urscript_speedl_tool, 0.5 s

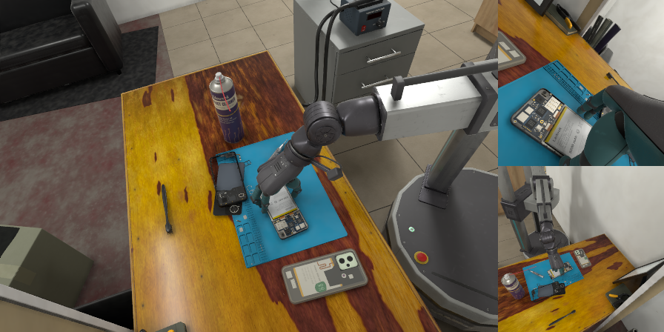R -15 643 368, 0 100 3, -93 1 -36, 68, tips 15 6 122, 24 88 123, 7 88 123, -8 28 68, -17 31 58. Camera 665, -11 80 59, 99 13 0

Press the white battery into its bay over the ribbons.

speedl(in_tool([-0.001, -0.001, -0.025, 0.00, 0.00, 0.00]), a=5)
rq_move(72)
set_thumb([0.000, 0.002, -0.001])
set_index([0.000, 0.000, 0.000])
set_middle([0.000, 0.000, 0.000])
set_ring([-0.001, 0.004, 0.012])
set_little([0.000, 0.002, 0.015])
